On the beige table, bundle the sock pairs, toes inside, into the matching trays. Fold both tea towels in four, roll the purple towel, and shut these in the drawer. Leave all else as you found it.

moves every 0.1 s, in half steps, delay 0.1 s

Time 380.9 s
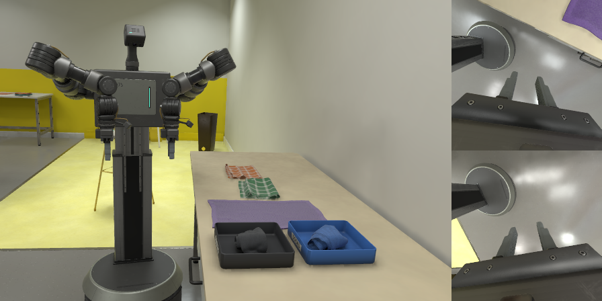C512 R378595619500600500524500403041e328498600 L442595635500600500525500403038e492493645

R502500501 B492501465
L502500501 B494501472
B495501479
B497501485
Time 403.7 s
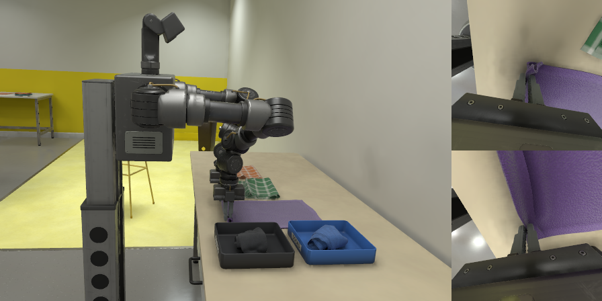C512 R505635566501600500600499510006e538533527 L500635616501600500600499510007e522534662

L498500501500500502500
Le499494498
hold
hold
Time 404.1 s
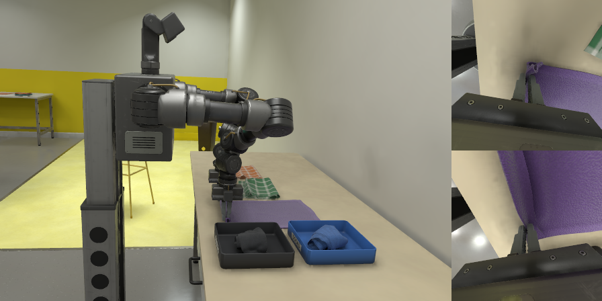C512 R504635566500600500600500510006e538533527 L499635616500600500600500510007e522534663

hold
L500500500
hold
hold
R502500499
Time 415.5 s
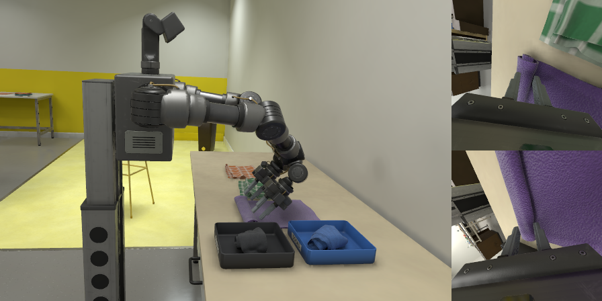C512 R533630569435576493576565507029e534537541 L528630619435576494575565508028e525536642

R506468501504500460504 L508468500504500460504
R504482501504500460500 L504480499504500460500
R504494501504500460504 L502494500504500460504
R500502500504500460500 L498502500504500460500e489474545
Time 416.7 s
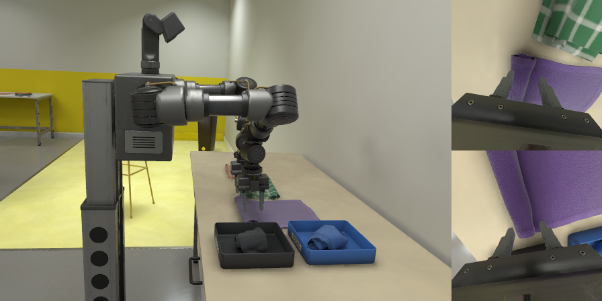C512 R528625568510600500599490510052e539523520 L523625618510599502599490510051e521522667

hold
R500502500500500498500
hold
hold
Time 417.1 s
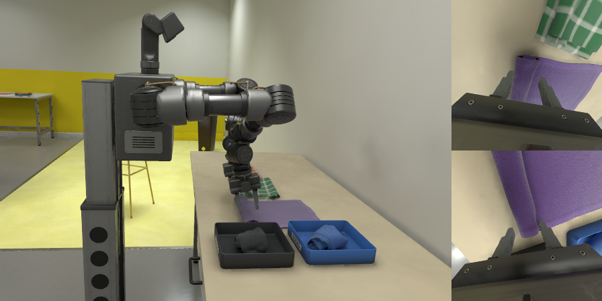C512 R525626568521598502597479509052e538523525 L520625618521598502597479510051e522524664

hold
hold
R500498500
R500498500
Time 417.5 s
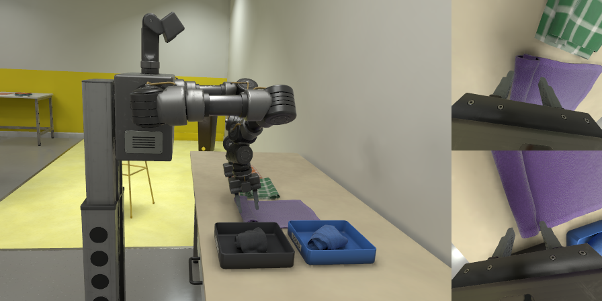C512 R525626568521598502597479510052e538523525 L520625618521598502597479510051e522524665

L500498500
hold
hold
hold
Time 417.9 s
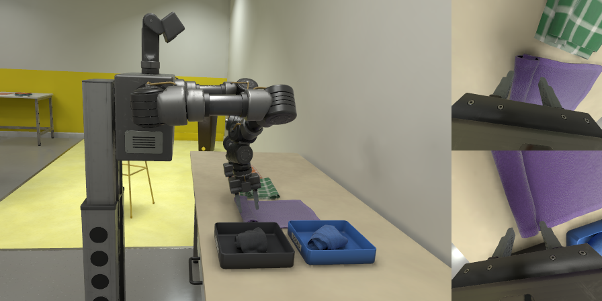C512 R525625568521598502597479510052e538523525 L520625618521598502597479510051e522523665

hold
R500512500500500490503 L498514501503500488503
R500524500501500478506 L496526501504500476506
R498532500503500470500 L494532500503500470500
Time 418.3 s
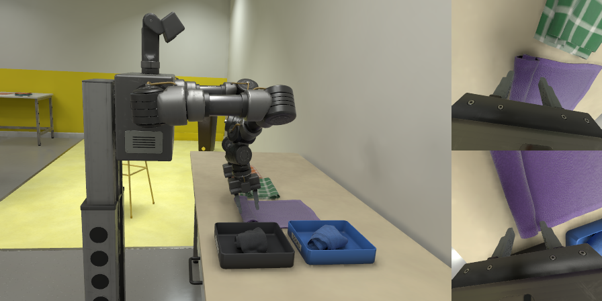C512 R525627568525597502596475510058e538524526 L520627618525597503596475510053e522524664

R500528500503500470500 L499528498501500469500
R500524502503500480500 L500524498501500480500e506530450
R500524502 L500524498e504522474
R502522500 L500522500
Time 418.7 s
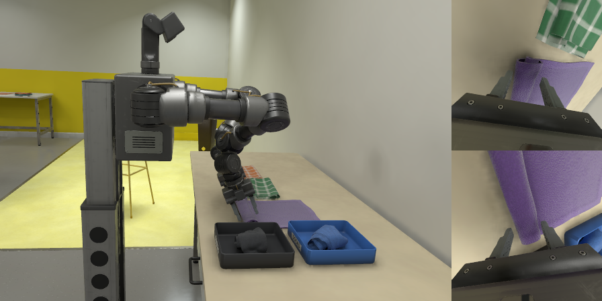C512 R525632568540591504591460509058e536531536 L520632618541591504591459509057e524532653

R500520498500500500494 L500520500500500500494
R502512499 L502512500
R504506501500500500489 L504506501500500500493
R506502501 L504502501
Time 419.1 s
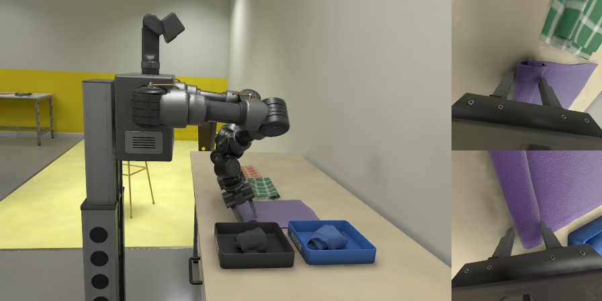C512 R526636568540591504591459509046e536534536 L520635618541591504591459509046e524535652

R506502501500500500492 L506502500500500500491
R506502500 L506502500
R506502500500500500495 L506502501500500500495
R506502500 L506502501
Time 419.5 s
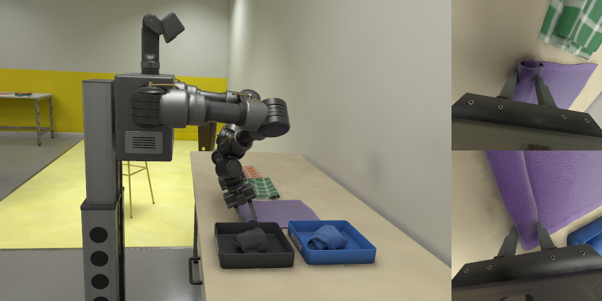C512 R527636568540591504591459509033e536534535 L521636618541591504591459509032e524535653

R506502501500500500493 L506502501500500500494
R506502501 L506502500
R506504501500500500490 L506504500500500500490
R506504500500500500490 L506504500500500500490
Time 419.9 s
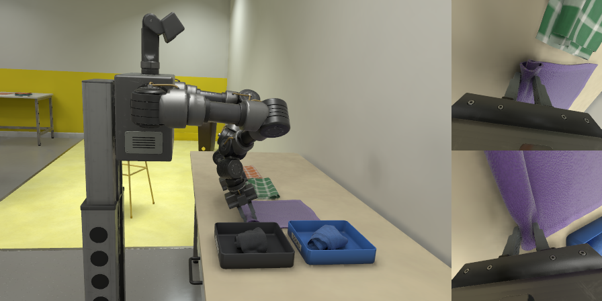C512 R528636568540591504591459509019e536535534 L522636618541591504591459509020e524536655

R508504500500500500491 L508504502500500500491
R506502500500500500491 L506502501500500500491
R502502500500500502491 L503502503501500502495
R492498498499500514494 L494498500499500514495
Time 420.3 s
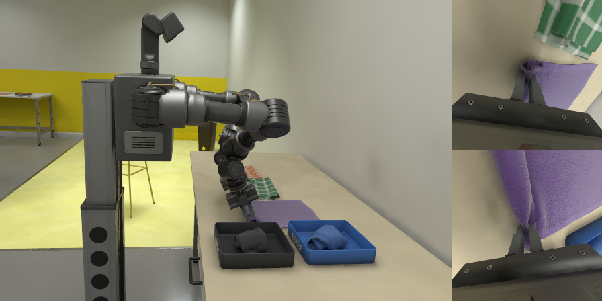C512 R529636568541591504591459509012e537535533 L523636618541591504591459509009e524536656

R484492498497500528494 L485492500498500526495
R478486497495500536495 L480488499497500536495
R476486498495500538495 L478486499497500538500
R474486498497500538500 L476486498497500538500
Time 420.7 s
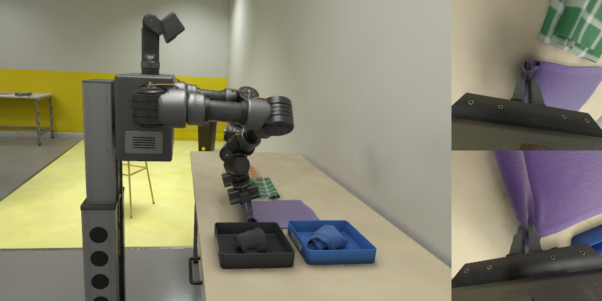C512 R526635568524597502596475510009e538532527 L521635618525597503596475509008e523533661

R476484498497500538500 L476484498497500538500
R478484497497500538500 L478486499496500540500
R482488498497500538500 L482488498496500540500e499486514
R490492500497500538500 L490492500497500538500
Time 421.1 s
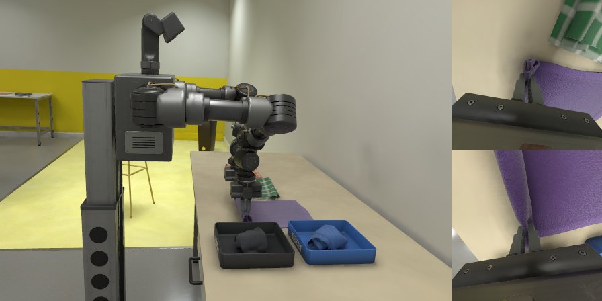C512 R522632567500600499600500510008e539530520 L516632617499600500600501510008e521529667

R498494500497500538500 L498494500497500536500
R506496500497500538500 L506496501497500538500
R512496501497500538500 L512496501497500538500
R514496501497500538500 L516494502497500538500
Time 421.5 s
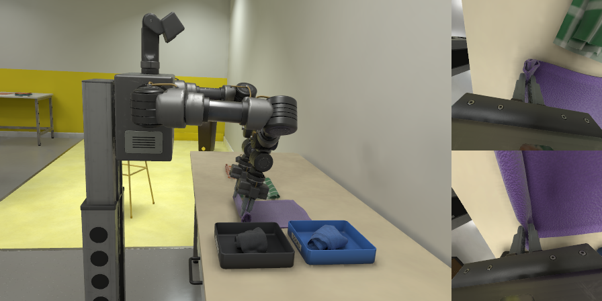C512 R522631567475597497596526510008e539530517 L516631617475597498596525510008e521529668

R516496502497500536500 L516496502497500536500
R516498502498500534500 L514498501497500536500
R514502501496500534500 L514502501498500534500
R515508500496500534500 L514508501498500534500
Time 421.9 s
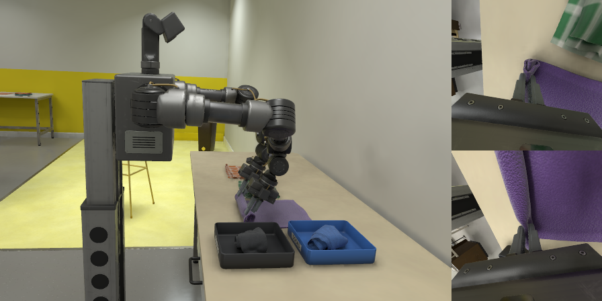C512 R525630568452588495587548509008e539533521 L519630618452588496587548509008e522531663

R515514500496500534500 L516514502498500534500
R516520500496500534500 L516518504498500534500
R516518502497500530500 L516518502497500530500
R512510503499500520500 L513512499497500520500
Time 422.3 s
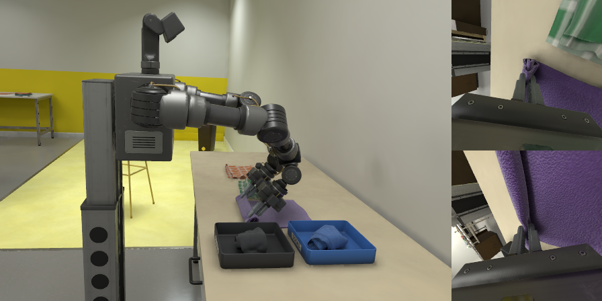C512 R528633568434574493574567507008e536539536 L523633618434575494574567507007e524538648

R505502503
hold
hold
hold
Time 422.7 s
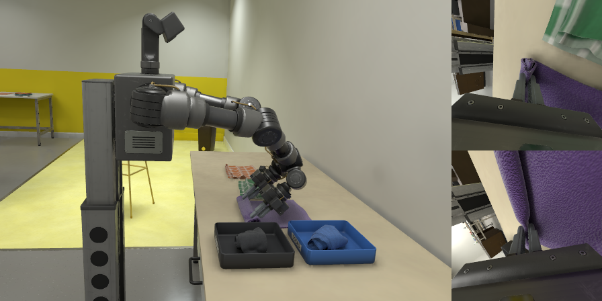C512 R529634568429570493570571507008e532544546 L524634618429571493570571507008e524542637

hold
R500492500500500500517 L500494500500500500518
R500486498500500500523 L502486500500500500524
R502486499 L502486500
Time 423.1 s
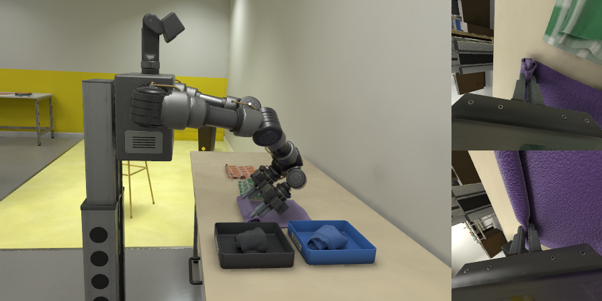C512 R529633568430571493570571507018e532543545 L524633618430571493570571507007e524542638

R502492500500500500500 L502492500500500500500
R508494502500500498500 L508494500500500498500
R516494502501500496500 L516494502501500496500
R524494502500500494500 L526492502501500494500
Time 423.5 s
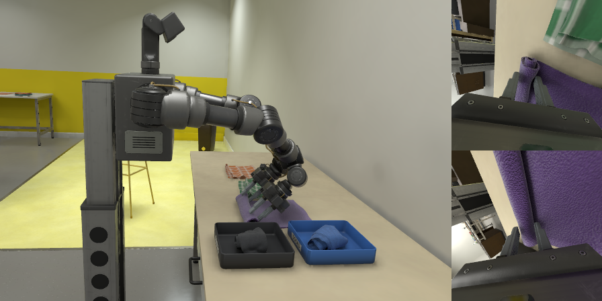C512 R530632568430571493571570507031e532541545 L525632618430571493571570507032e524540638

R528492503 L529492501501500494500
R526488502501500496500 L526488502
R522488501502500492503 L520488503500500494503
R513484499500500482500 L512484503502500484500
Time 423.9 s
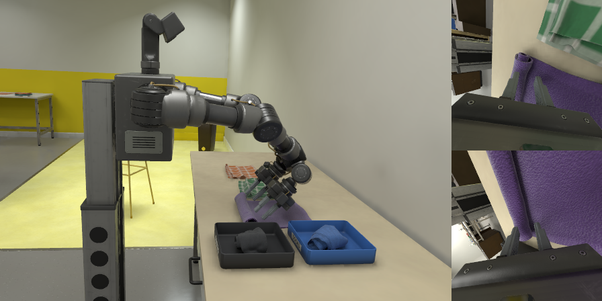C512 R535630569432573493573568507031e532540547 L530630619432573494573568507032e524539635

R506478500501500471506 L508478502503500470506
R508464502503500464500 L508464502503500462500
R508460502504500460504 L508460500502500459504
R500472500504500460500 L499472498504500460500
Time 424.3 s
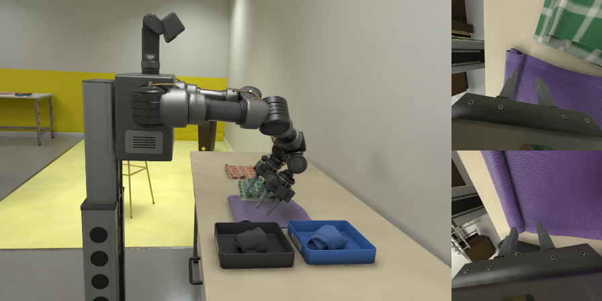C512 R537625569448585494585553508041e536533535 L532625619448585495585552508042e525532649

R488492497504500460504e511482422 L488492497504500460504e488468573
R480504497504500460500 L482504498504500460500
R480506499504500458505 L482504499502500459504
R480504499504500458500 L480504499502500459500
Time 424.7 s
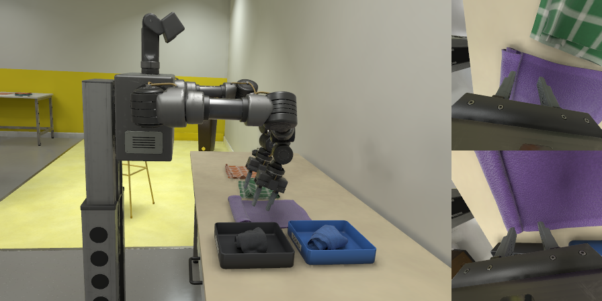C512 R535623569473596497596527509050e539527520 L530623619473596498596527510050e522524664

R480502499504500458503 L480502499504500458504
R480502499504498460500 L480502497504500460500
R482502498504498460504 L480502497504500460504
R482502498504500460500 L480502499504500460500
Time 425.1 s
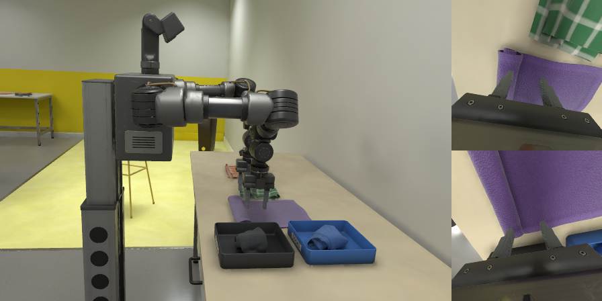C512 R531624569501600500600499510057e539526516 L526623618501600500599499510058e520523670

R482502498503500462500 L482502499503500462500
R488500499502500474500 L488500499502500474500
hold
R500500500
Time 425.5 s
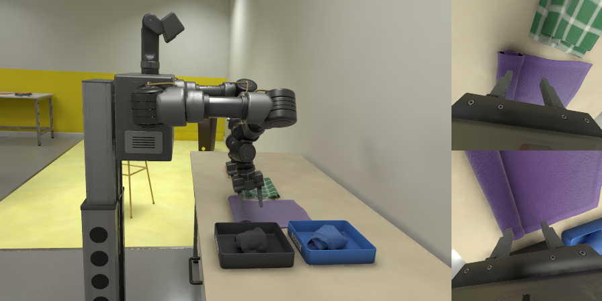C512 R528624568523597502597477510057e539526521 L523624618522597502597477510058e521524667

hold
hold
hold
R471506499501500496493 L472506497499500496493e507504479
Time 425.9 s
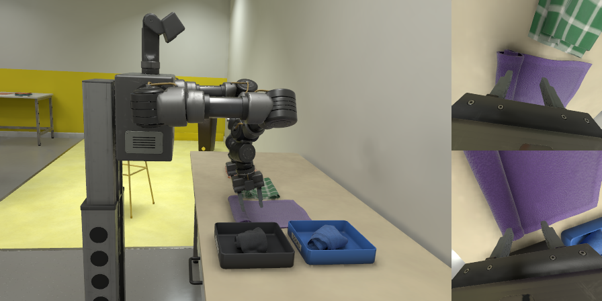C512 R528624568523597502597477509057e539526522 L523624618522597502597478510058e522524666

R446514495500500490486e492506556 L446514495500500490485
R437520495501500488500e488508573 L437520495501502488500
R451520496501500488500e485502577 L451522496501500486500
R472526497501500488500e483506568 L471526499503500488500
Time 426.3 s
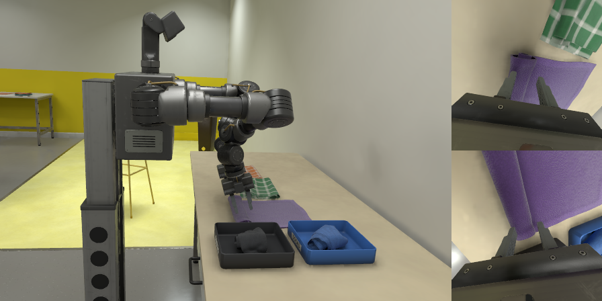C512 R520627567528596503595471509043e538527530 L515626617528596503595471509043e523526659

R488526499500500490500e484506556 L486528497502500490500
R496530499500500490500 L497530497500500490500e502526457
R498532500500500490500 L498532500500500490500e504516451
R499530498 L500528500e501512465
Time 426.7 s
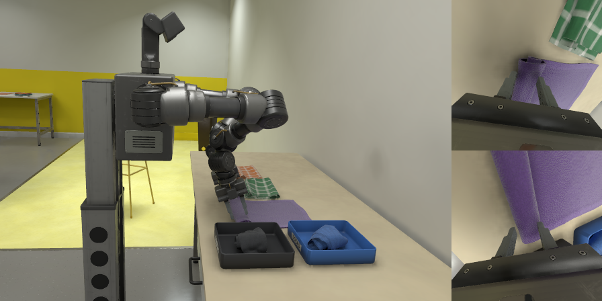C512 R517632567535594503593465509043e535529541 L512632617535593503593464510043e525533650

R500526498500500498494 L500524500500500498495
R502518499500500500500 L502518500500500500500
R504508501500500500489 L505510503500500500490
R505502503 L506504501
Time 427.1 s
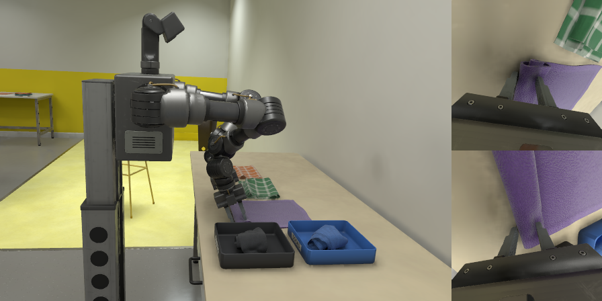C512 R517637567537593504592463509033e534534543 L512636617537593504592462509033e525535646

R506502501500500500493 L506502500500500500493
R506502500 L506502500
R506502500500500500495 L506502500500500500495
R506502501 L506502501
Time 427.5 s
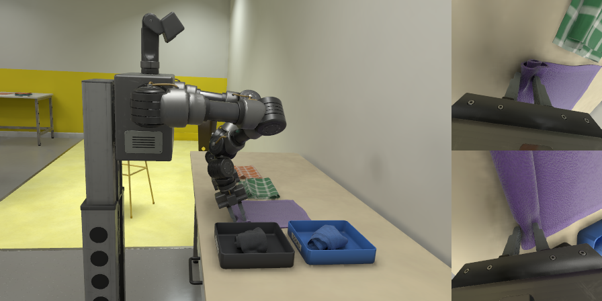C512 R518637567537593504592463509021e534534542 L513637617537593504592462509021e525536647

R508504502500500500490 L506504501500500500490
R508504500500500500490 L508504502500500500490
R508504500500500500494 L508506502500500500493
R506506500500500502494 L508506502500500500493
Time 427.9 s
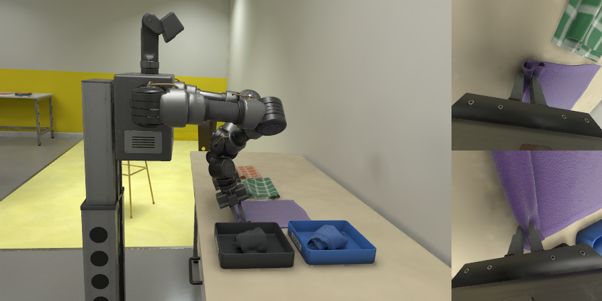C512 R519637567538592504592462509009e535534541 L514637617538592503592462509010e524536649

R502506500499500504495 L501508502501500504495
R492500500499500514500 L491502502500500516495
R480496499497500528500 L479496501499500529500
R476490496497502536500 L475492500497500536500
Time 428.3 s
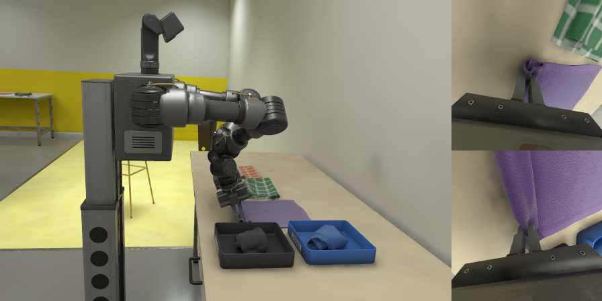C512 R519636567533594503594467510008e535533539 L514636617533594503594467509008e524535651

R478486497497502538500 L478488499497500538500
R482482498497500538500 L482482499496500540500
R488480499496500540500 L485480500496500540500
R492482500496500540500 L492482500496500540500e493478537
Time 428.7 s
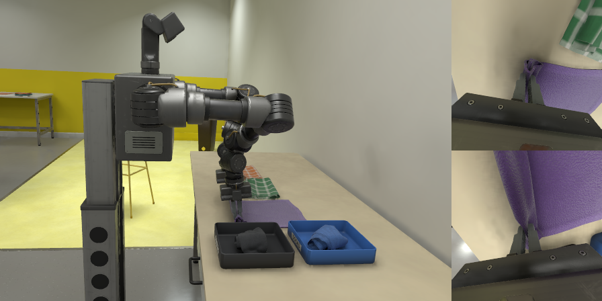C512 R515633567509600500599491510008e538530528 L510633617509600501599491510007e523530662

R496484499496500540500 L496486499496500540500e495480528
R500488500497500538500 L502490500497500538500
R511492499497500536500 L508492500495500536500
R520496501498500534500 L520494503496500534500
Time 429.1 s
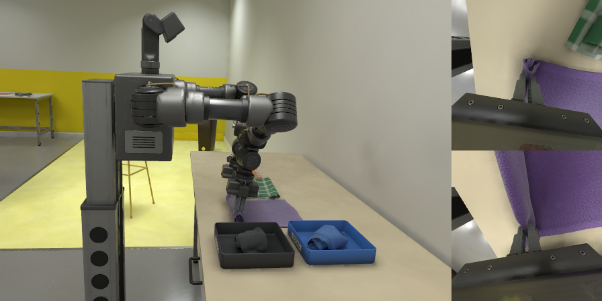C512 R515631567484599498598516510008e539528520 L510631617484599499598516510007e521527667

R528496503498500534500 L528496503498500532500
R532496504498500532500 L532496504498500532500
R532498502496500532500 L532498504498500534500
R529500501496500532500 L528500503498500534500
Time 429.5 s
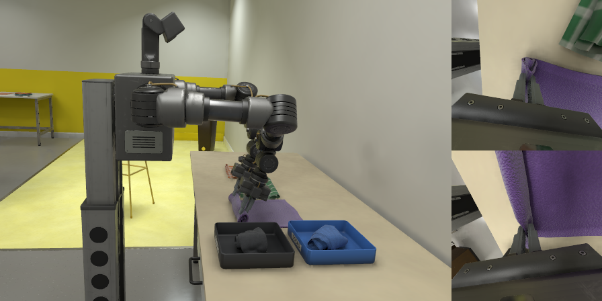C512 R520630568462593496592538509007e539530519 L515630617463593496592538509007e522528666

R524504502496500534500 L524504502498500534500
R522510501496500534500 L522510503498500532500
R523516500496500534500 L522516503498500532500
R523522500496500534500 L522522503498500532500
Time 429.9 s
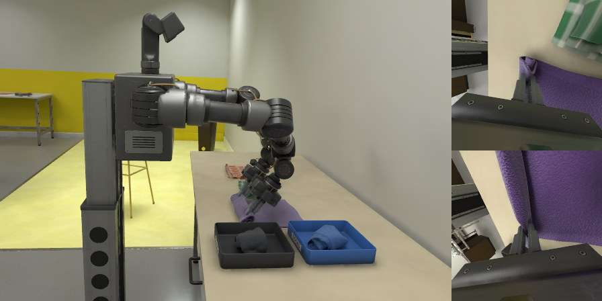C512 R525631568443582494581557508007e538534527 L520631618443582495582557508007e524532657

R520522501496500532500 L522522501497500530500
R516514504499500520500 L515514500499500520500
L506506500500500508500
hold
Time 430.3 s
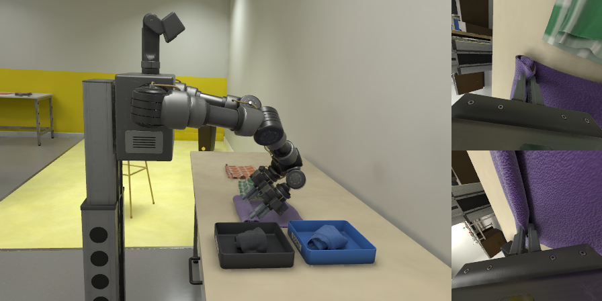C512 R529634568430571493570571507007e532542544 L524634618430571493571570507007e524541639

hold
hold
hold
hold
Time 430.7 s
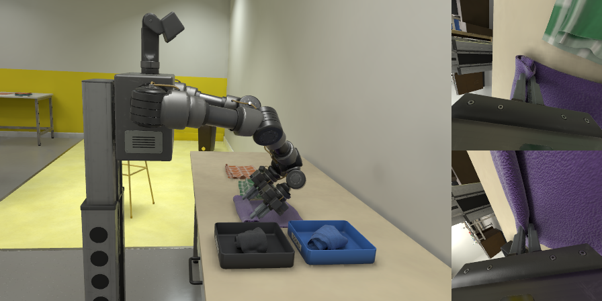C512 R529634568430571493571571507007e532543545 L524634618430571493571570507007e524541638

L500500502
hold
hold
L500502500
hold
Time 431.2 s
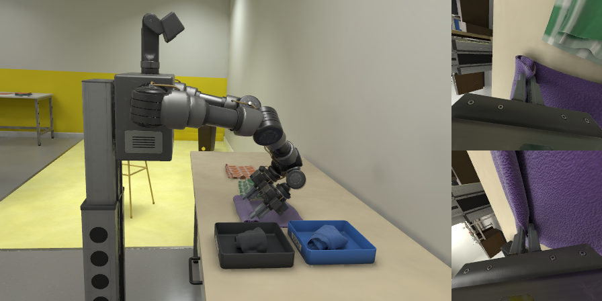C512 R529634568430571493571571507007e532543545 L524634618430571493571570507007e524541638

hold
hold
hold
R500494500500500500515 L500494500500500502515
R500488500500500500521 L502488500500500502521
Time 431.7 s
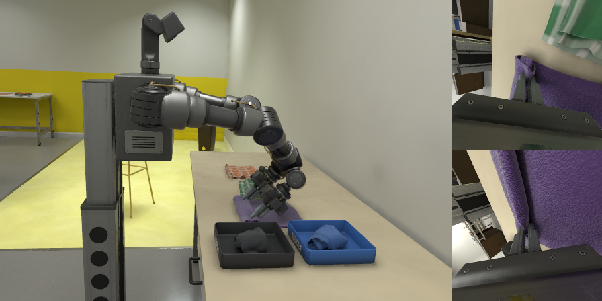C512 R529634568430571493571571507007e532543545 L524635618430571493571570507007e524541638

R502488499 L502488500
R502492499 L502492500500500500500
R508494500500500498500 L508494500501500496500
R516494502501500496500 L516494502500500494500
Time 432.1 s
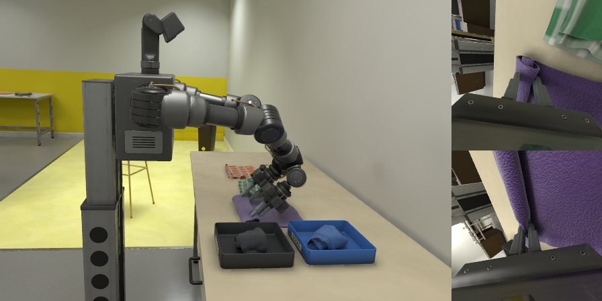C512 R529632568430571493571570507015e533541544 L524633618430571493571571507028e524540638

R524494502500500492500 L524494502500500492500
R528492503500500492500 L528492503500500492500
R526490504500500492500 L526490502502500490500
R520488503500500490503 L520488503502500490503
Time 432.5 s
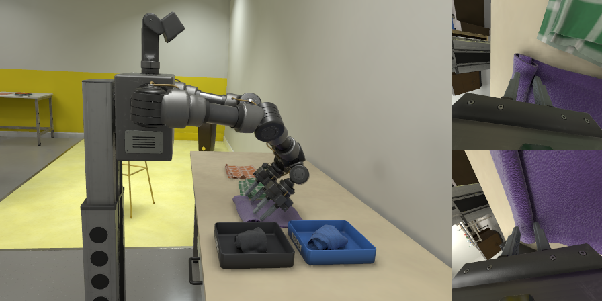C512 R534631569434575493574567507028e533539544 L529631619434575493574567507028e524538638

R513482499501500480500 L512482503503500480500
R509474498503500470500 L508474502503500470506
R504462499505500464500 L504462501503500462500
R500458502503500462505 L500458498503500462500
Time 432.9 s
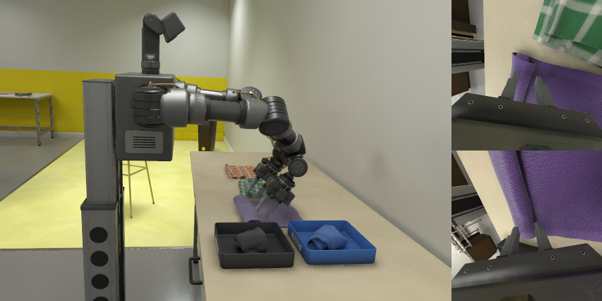C512 R537627569445584494583555508031e536533537 L532628619446584495583555509034e525532647

R490470500504500460500 L490470498501500461500
R480490499504500460500 L482490498504500460505e487468569
R476504498504500460500 L474504498504500460500e487478552
R474506498504500460505 L474504496504500460500
